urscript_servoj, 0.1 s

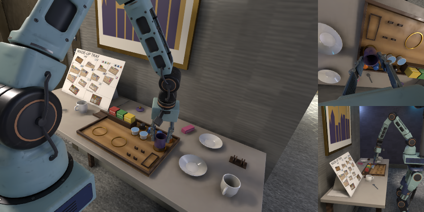R joints -11 33 -30 125 58 29 -96, 457 -69 70, 19 12 -98, -49 87 1, 49. Torso joints 410. Base. Camera -70 -339 521, 77 43 -46, 53 -84 10
servoj([-0.1874, 0.5732, -0.5221, 2.1801, 1.0196, 0.5129, -1.6722])
rq_move(164)
set_torso([0.410])
set_base([0.000, 0.000, 0.0000])

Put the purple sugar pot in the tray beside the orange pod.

servoj([-0.1771, 0.5791, -0.5105, 2.1810, 1.0313, 0.5018, -1.6849])
rq_move(175)
